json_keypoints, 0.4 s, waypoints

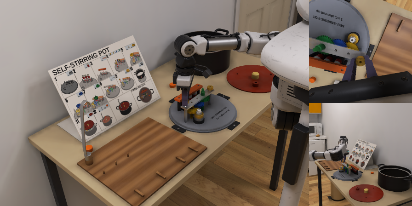R 631 66 113, 0 0 -100, -61 79 0, 23. Base. Camera -193 831 835, 67 -50 -54, -63 -78 -6
{"arm": {"points": [631.0, 65.7, 232.7, 644.2, 49.2, 112.6, 617.9, 83.4, 112.8]}, "base": [0.0, 0.0, 0.000]}

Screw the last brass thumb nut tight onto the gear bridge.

{"arm": {"points": [630.9, 66.1, 221.1, 641.3, 53.0, 101.0, 620.3, 80.4, 101.2]}, "base": [0.0, -0.1, 0.000]}
